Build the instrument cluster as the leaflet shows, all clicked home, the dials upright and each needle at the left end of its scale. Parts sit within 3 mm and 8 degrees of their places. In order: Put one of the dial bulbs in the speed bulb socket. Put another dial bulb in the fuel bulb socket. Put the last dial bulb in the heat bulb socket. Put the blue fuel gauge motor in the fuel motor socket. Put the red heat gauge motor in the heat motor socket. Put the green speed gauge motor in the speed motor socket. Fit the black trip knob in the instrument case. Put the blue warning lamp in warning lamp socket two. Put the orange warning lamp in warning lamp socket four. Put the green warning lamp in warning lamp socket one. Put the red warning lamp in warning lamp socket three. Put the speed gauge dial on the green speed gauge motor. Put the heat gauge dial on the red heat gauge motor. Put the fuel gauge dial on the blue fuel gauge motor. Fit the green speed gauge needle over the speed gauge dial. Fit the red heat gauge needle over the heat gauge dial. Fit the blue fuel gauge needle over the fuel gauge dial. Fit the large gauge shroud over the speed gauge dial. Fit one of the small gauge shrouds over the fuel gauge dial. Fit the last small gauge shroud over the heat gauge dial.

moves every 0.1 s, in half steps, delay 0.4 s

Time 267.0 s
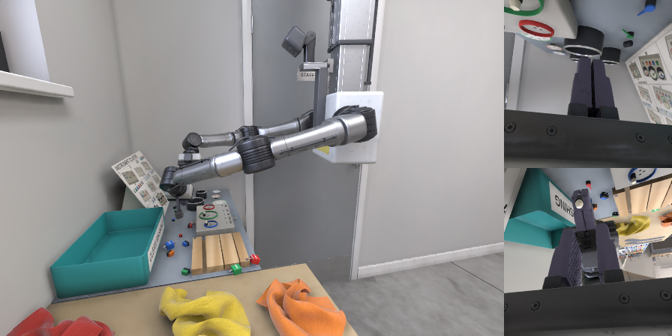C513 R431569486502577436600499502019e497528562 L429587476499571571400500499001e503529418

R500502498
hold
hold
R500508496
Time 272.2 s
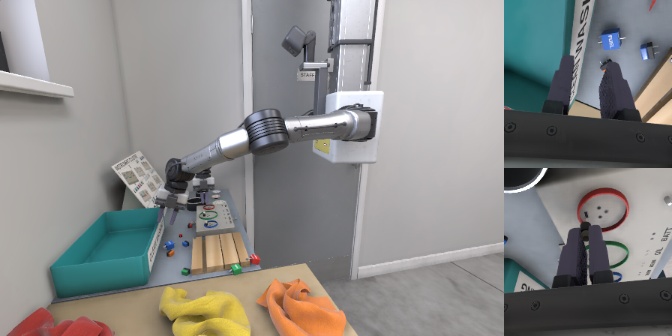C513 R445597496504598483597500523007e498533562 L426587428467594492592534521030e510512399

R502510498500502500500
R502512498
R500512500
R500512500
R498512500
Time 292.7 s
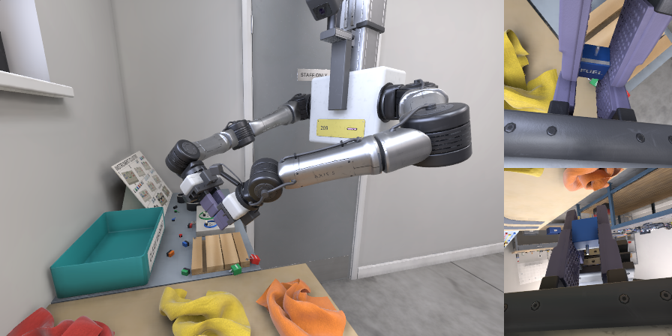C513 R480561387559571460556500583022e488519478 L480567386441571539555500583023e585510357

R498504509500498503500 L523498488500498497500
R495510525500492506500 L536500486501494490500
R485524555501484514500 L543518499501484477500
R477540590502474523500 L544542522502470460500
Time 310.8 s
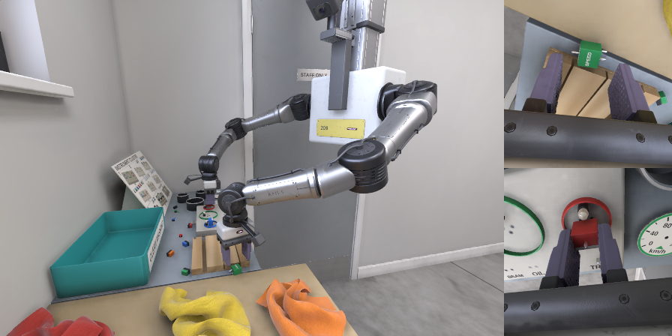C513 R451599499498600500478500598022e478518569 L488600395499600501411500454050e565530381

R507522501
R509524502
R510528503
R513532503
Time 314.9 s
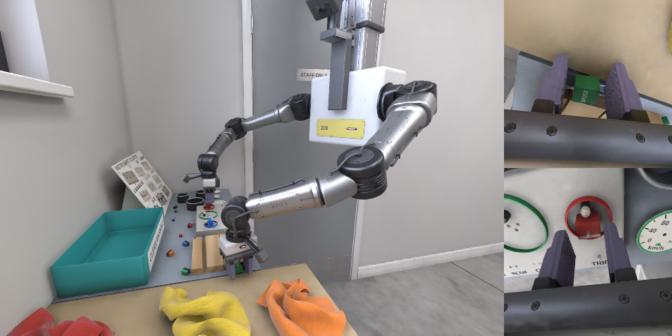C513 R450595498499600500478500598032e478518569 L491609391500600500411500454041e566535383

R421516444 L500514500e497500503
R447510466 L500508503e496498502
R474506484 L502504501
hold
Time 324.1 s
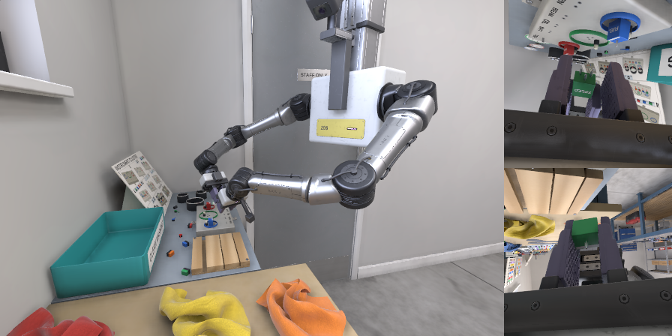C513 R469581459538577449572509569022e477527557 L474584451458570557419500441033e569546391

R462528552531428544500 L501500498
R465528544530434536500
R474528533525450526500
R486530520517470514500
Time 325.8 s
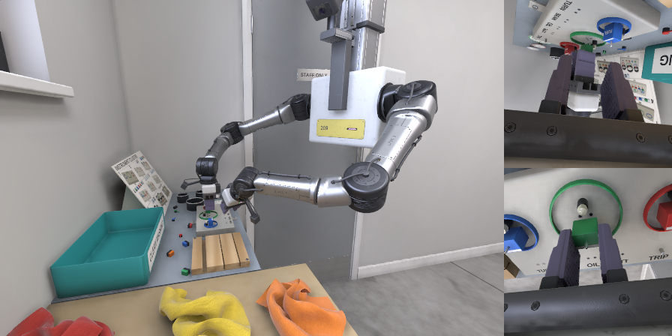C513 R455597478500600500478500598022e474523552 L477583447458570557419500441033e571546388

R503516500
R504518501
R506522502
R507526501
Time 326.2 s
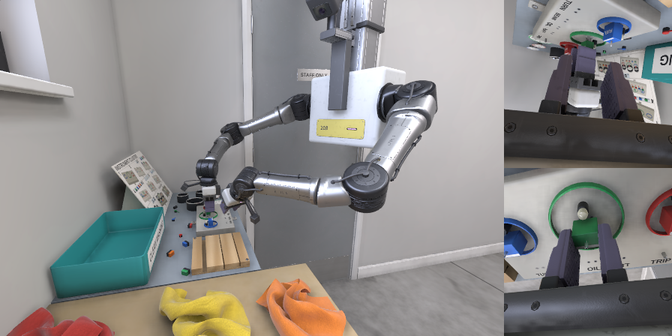C513 R454599478500600500478500598022e475524551 L477583447458570557419500441033e571546388

R509528502
R510532503
R512532505
R515532504
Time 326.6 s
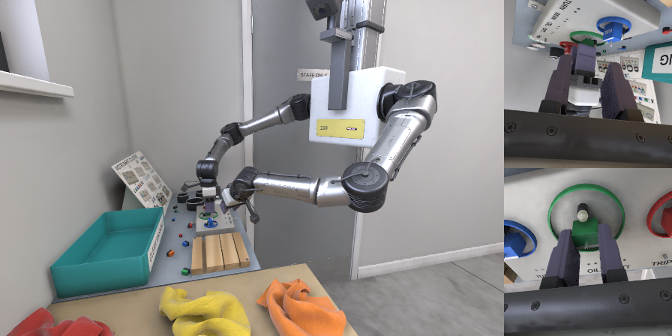C513 R454599478500600500478500598022e475524551 L477583447458570557419500441033e571546388

R516538506
R518542507
R506502500500500500500
R507502501501500498500
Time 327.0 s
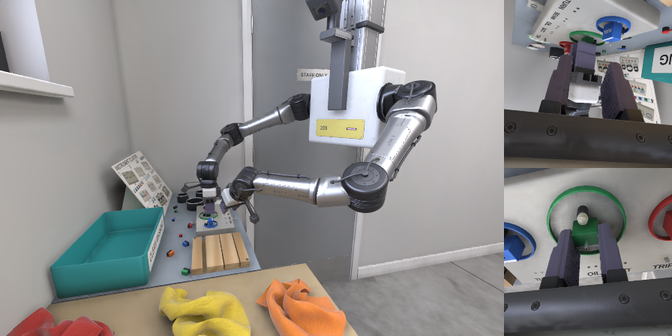C513 R455600478499600500478500598022e475525551 L477583447458570557419500441033e571546388

hold
hold
hold
hold
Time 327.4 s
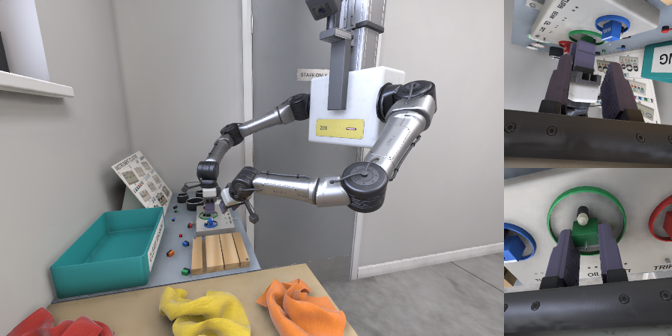C513 R454600478498600499478500598022e475525552 L476583447458570557419500441033e571546388

R503502500500500500500
hold
hold
hold
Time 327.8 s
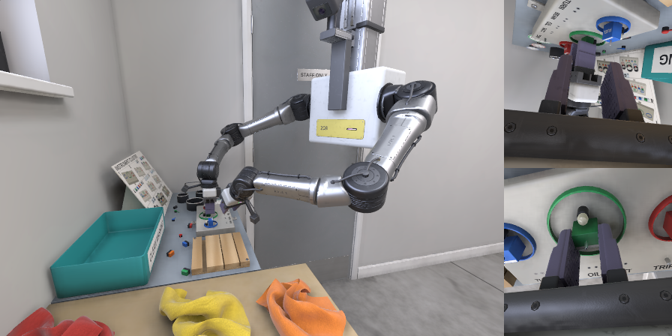C513 R454600478498600499478500598022e475525552 L477583447458570557419500441033e571546388

R500500500
hold
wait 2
R500500500500500500510
hold
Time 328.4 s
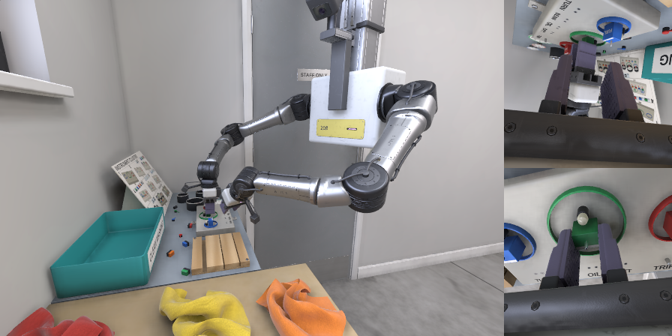C513 R454600478498600499478500598022e475525552 L477583447458570557419500441033e571546388

hold
hold
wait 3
R503494500
R506486500501500498500
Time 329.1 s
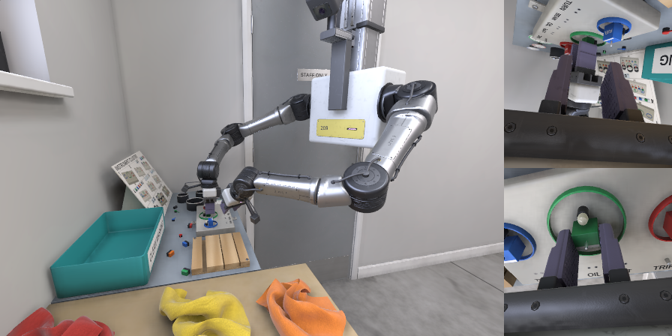C513 R454600478498600499478500598032e475525552 L477583447458570557419500441033e571546388

R498474506500508497500
R484466513500522497490
R461472530500548500500
R442488548500574500500
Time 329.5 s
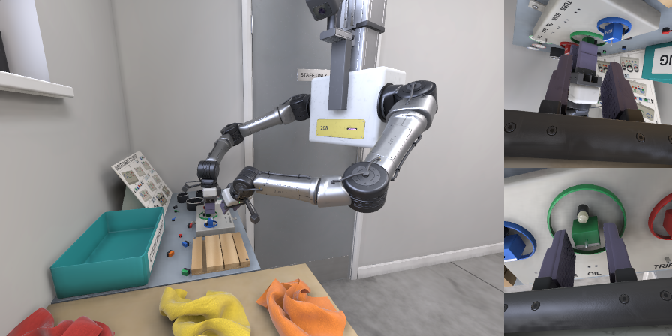C513 R455600478498600499478500598032e475525552 L477583447458570557419500441033e571546388

R429502560500592497500
R422506565501600498500
R420506564500602500500
R420508564500602500500e502494510
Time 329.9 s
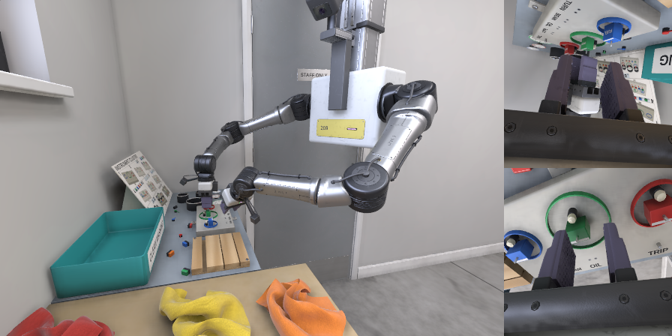C513 R450594482499600500501500600032e475522555 L477583447458570557419500441033e571546388

R421510566500604500500
R419508565503604500500
R421506566503604500500
R422508565500602500500
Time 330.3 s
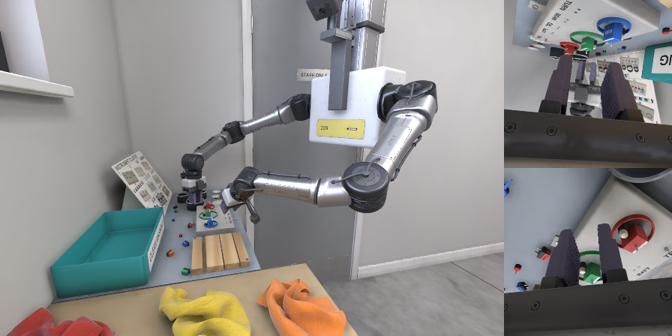C513 R434595494500600500566500575022e476522559 L477583447458570557419500441033e571546388

R430512559500592500500
R440516549502580501500
R461518530502552501500
R480516515502526501500
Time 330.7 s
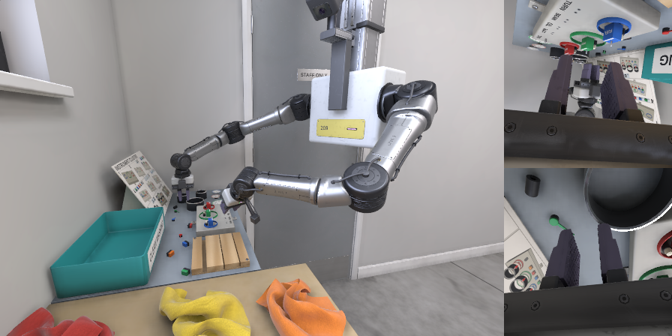C513 R417597508501600500599499511022e476523558 L477583447458570557419500441033e571546388

R495512503500508500500
R497504500
hold
hold
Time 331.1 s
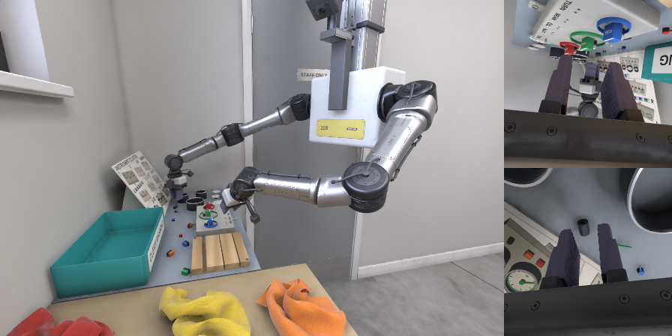C513 R407600516501600500593499463022e475525551 L477583447458570557419500441033e571546388

R502512504502500501500
R502526510
R501540511
R501544508499500502500
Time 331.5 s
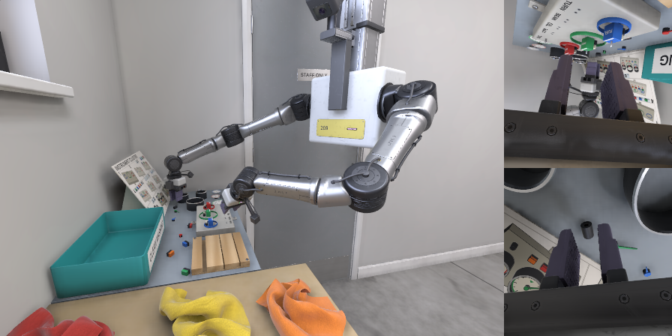C513 R406601517501600500592499462022e475526549 L477583447458570557419500441033e571546388

R500536506
R500524503500500503477
hold
hold
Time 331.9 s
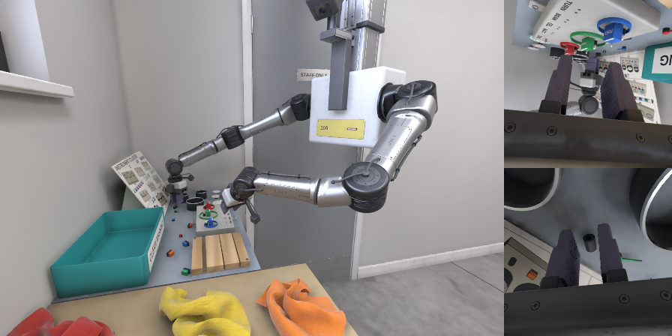C513 R406606518501600500592500461022e475528548 L477583447458570557419500441033e571546388

hold
R502500501
hold
hold
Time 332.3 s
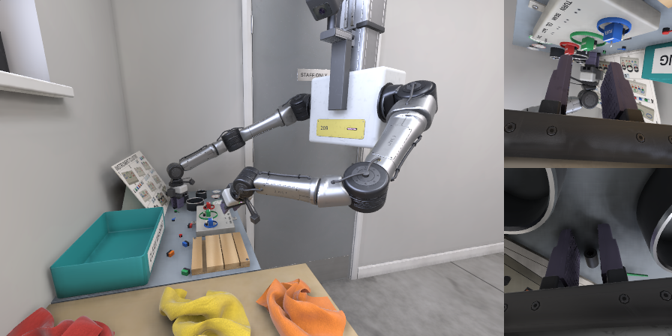C513 R406611519499600500592501461022e476531545 L477583447458570557419500441033e571546388

hold
R500488500 L502498494494510508490
R501470498 L507496488486524520500
R504446493498498499500e493466536 L512492476476542535500
R511434483497496497500 L519490469467560548500
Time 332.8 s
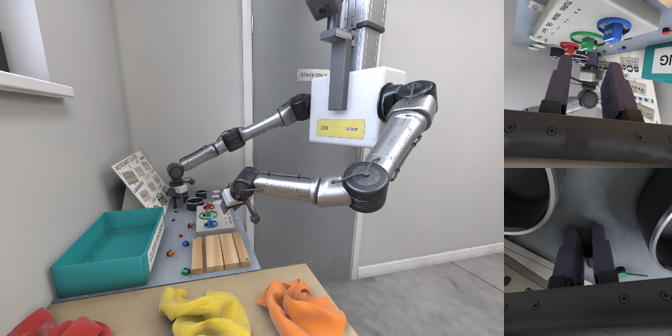C513 R406611519499600500592501461012e476531546 L477583447458570557419500441033e571546388

R533440457492488494500 L521488463460570557500
R558460431485480490500 L522488461457574560500
R579478407481472489500 L523486460457574560500
R589486394479468488500 L522486461457576560500e519478461
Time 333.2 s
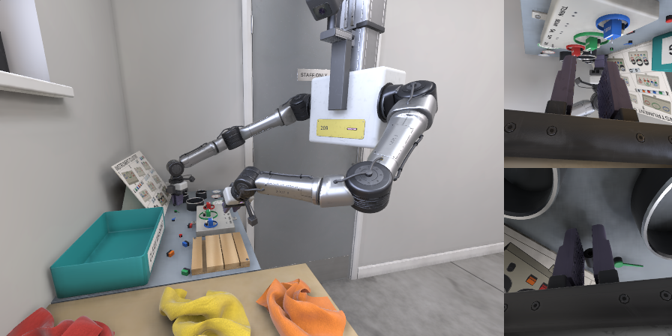C513 R407603518500600500593500462012e475525552 L479582444458570557411479460023e573544383

R594490388476466488500e503508500 L521486460456576562500e521478463
R594492388473468488500e501510493 L521486460456576562500e523480467
R593490390474468491500 L522486461457576560500e526484469
R592490387472468492500 L522488461457576560500e524486471
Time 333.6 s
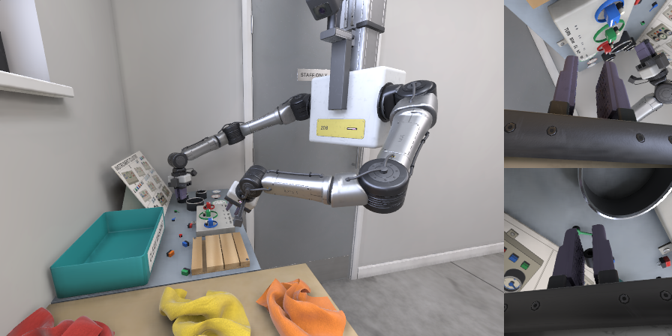C513 R417596506505600492596493474012e476524557 L483580437458570557419442511023e577541378

R592490387472468492500 L522486461457576560500e526486472
R594492388471468494500 L521486460456576562500e528486473
R593490390470470496500 L522486461457576560500e526486475
R591488391469470497500 L521488463457574560500
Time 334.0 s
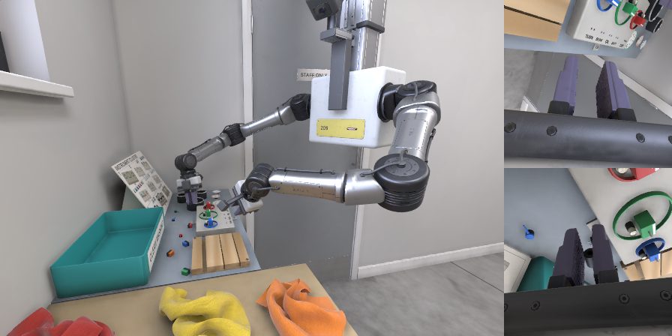C513 R436594484516596478599483499012e477526556 L488577429458570557469430564023e582537371

R593488390470472498500 L520490464460572557500
R591488391469472500500 L516494472463564553500
R591490391469472500500 L505506488475546536500
R590488393467474501500e515534439 L496516505485526521500
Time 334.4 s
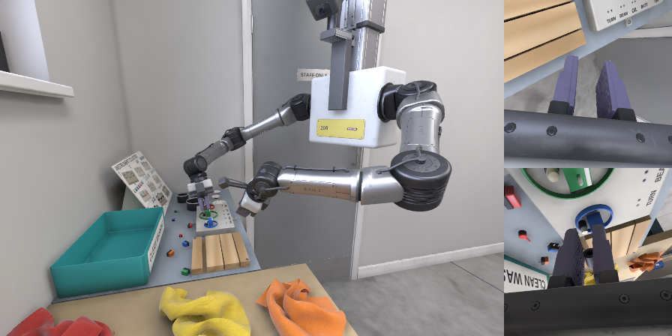C513 R456592461526590464595482524012e477531550 L492574421458571557536455582023e587535365

R581484401470478501500e513528441 L490518512492512509500
R568482416475484502500e513522448 L491514511
R546486442483490501500 L495508506
R526488469
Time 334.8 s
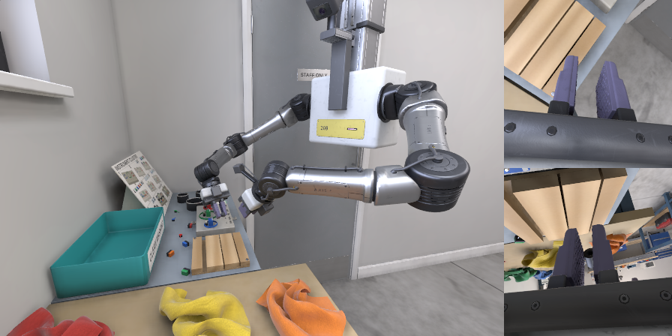C513 R478589436537579451587490549012e481541536 L495574416458571557579496561023e591535363

R509494489
R501496498500498500500
hold
R500500500500500500500
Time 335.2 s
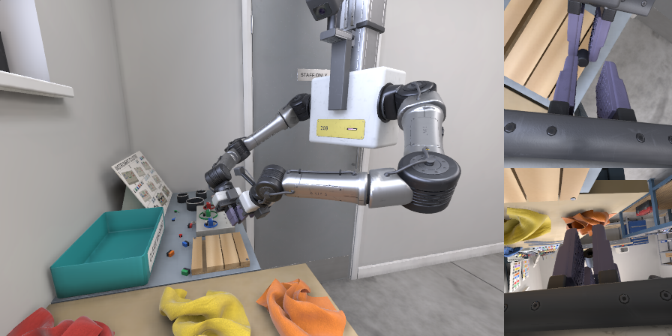C513 R490586421542571443581499559012e483544528 L494576417458571557581500559023e590535364

hold
R500500500
hold
B500501494
